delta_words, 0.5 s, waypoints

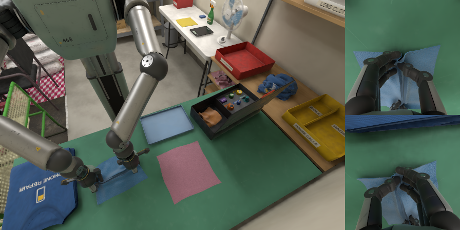R -368 803 186, -1 100 2, -40 -2 92, 1, tips 0 -13 142, 23 -6 144, 0 6 145, -23 -2 145. L -193 803 261, 0 100 2, 39 2 -92, 1, tips 0 -2 141, 23 -13 145, 0 -21 146, -23 -19 145. Base. Camera 820, 0 81 59, 100 0 0

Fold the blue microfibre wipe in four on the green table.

R right 1 up 22 away 1 tipnear 1 tipright 1 close 1t500506498i500500499m500494498r500495499 L left 1 up 19 near 1 tipnear 1 tipright 1 close 1t500496498i500500500m500507498r500501500 B500500500
